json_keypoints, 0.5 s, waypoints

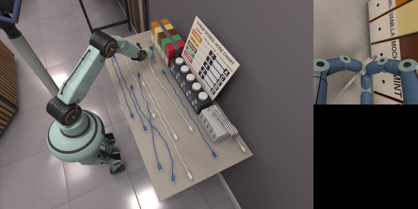R 631 414 66, 62 51 -60, 78 -48 40, 11, tips 0 -16 132, 8 5 129, -13 8 133. Base. Camera 246 -564 1086, 20 45 -87, 91 -40 -1
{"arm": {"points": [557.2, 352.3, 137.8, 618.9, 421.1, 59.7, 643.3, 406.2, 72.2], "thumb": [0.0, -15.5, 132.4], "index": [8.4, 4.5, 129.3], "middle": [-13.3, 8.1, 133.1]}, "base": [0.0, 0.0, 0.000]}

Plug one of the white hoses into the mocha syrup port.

{"arm": {"points": [551.8, 384.7, 137.2, 632.6, 427.5, 58.8, 644.9, 413.9, 66.6], "thumb": [0.0, -9.5, 128.4], "index": [6.1, 3.9, 128.1], "middle": [-7.3, 0.7, 128.1]}}
